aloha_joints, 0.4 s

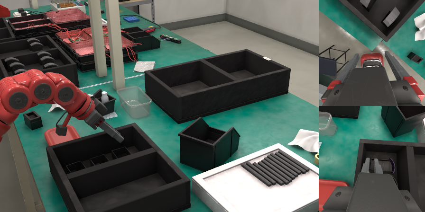R joints 52 10 28 26 62 -30 7, 396 -668 83, 46 -39 -80, -70 -71 -5, 13. L joints 27 32 -32 5 6 -37 40, 618 -44 162, 0 0 -100, 0 -100 0, 80. Torso joints 596. Camera -480 -1108 675, 84 30 -46, 32 -95 -3
[0.465, 0.560, -0.567, 0.082, 0.104, -0.647, 0.704, 1.00, 0.912, 0.168, 0.490, 0.454, 1.090, -0.516, 0.125, 0.16, 0.596]

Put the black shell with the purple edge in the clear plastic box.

[0.465, 0.560, -0.567, 0.081, 0.104, -0.647, 0.704, 1.00, 0.893, 0.159, 0.490, 0.448, 1.074, -0.503, 0.115, 0.16, 0.596]
